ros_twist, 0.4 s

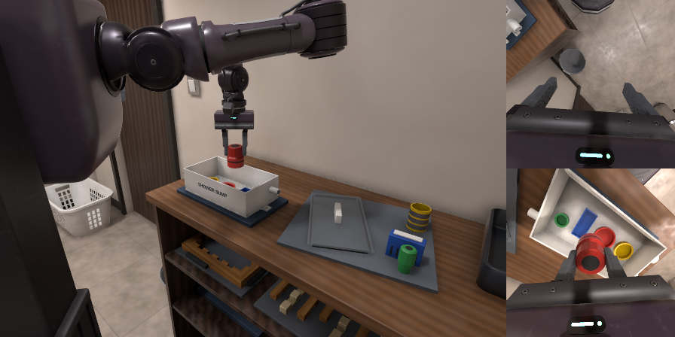R 335 -380 161, 0 0 -100, 18 98 0, 43. L 512 22 303, 0 0 -100, 0 100 0, 110. Base. Camera -477 -310 442, 91 -14 -38, -15 -99 0

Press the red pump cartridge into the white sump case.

right_twist: {linear: {x: 0.040, y: 0.059, z: -0.021}, angular: {x: 0.00, y: 0.01, z: 0.05}}
right_gripper: {position: 0.033}
left_twist: {linear: {x: 0.000, y: 0.000, z: 0.000}, angular: {x: 0.00, y: 0.00, z: 0.00}}
left_gripper: {position: 0.110}
cmd_vel: {linear: {x: 0.000, y: 0.000}, angular: {z: 0.000}}
